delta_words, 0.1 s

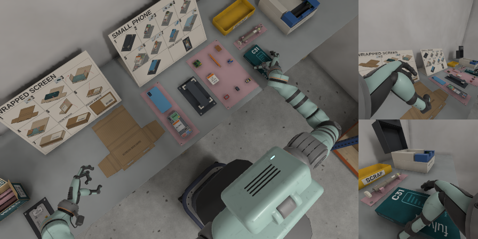R 400 1181 614, -48 71 52, 75 3 66, 81, tips 13 -22 97, 18 100 97, 3 102 97. L -290 943 45, 68 61 41, 38 19 -90, 36, tips 13 -6 96, 13 -72 95, 5 -36 62. Base. Camera 1984, 0 97 26, 100 0 0

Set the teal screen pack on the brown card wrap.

R left 1 tipaway 0t500498498i500503498m500502499 L right 0t500500498i500499500m500500500 B500500500
